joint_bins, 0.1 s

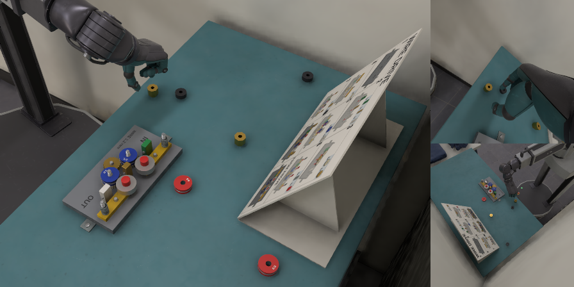R joints -1 84 66 37 -89 -99, 565 116 94, 1 0 -100, -12 99 0, 17, tips 15 21 122, 16 72 123, 6 35 85, -9 31 77, -18 32 69. Torso joints 703. Base. Camera 1230 -417 890, -41 48 -77, 75 66 1

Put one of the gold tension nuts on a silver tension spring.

124 124 128 127 130 124 55 128 130 128 128 128 128 128 128 128 128 128 128 128 128 128 128 128 128 128
